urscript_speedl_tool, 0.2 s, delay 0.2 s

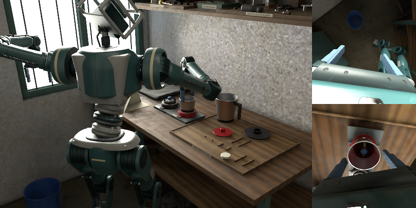R 166 651 1700, 0 100 0, -57 -1 -82, 105. L -644 494 1608, -1 100 -1, 100 0 -7, 110. Base. Camera 779, -1 38 93, 100 3 0

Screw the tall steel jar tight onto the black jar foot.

speedl(in_tool([0.175, -0.031, -0.084, 0.01, 0.01, -0.97]), a=5) # right
rq_move(69) # right
speedl(in_tool([0.000, 0.000, 0.000, 0.00, 0.00, 0.00]), a=5) # left
rq_move(0) # left
set_base([0.000, 0.000, 0.00])
